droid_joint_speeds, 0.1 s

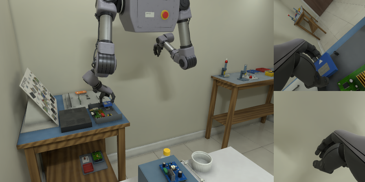R joints -14 10 132 0 -61 0, 440 -316 292, 34 -14 -93, 94 10 33, 14, tips 15 32 124, 22 62 125, 5 62 126, -11 41 66, -27 38 59. L joints -40 12 116 50 -65 -101, 164 213 43, 21 -1 -98, -3 100 -1, 50, tips 15 -13 124, 23 -77 125, 5 -78 125, -12 -42 56, -28 -40 51. Torso joints 639. Base. Camera -1020 515 566, 86 -38 -34, -40 -92 1

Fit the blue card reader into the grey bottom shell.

[0.00, 0.01, 0.00, 0.00, 0.00, 0.01, 0.85, 0.000, 0.000, 0.000, 0.000, 0.000, 0.000, 0.000, 0.000, 0.000, 0.000, 0.000, 0.000, 0.000, 0.000, 0.000, 0.09, -0.05, -0.20, 0.02, 0.03, 0.00, 0.63, 0.000, 0.000, 0.000, 0.000, 0.000, 0.000, 0.000, 0.000, 0.000, 0.000, 0.000, 0.000, 0.000, 0.000, 0.000, 0.000, 0.000, 0.000, 0.00]
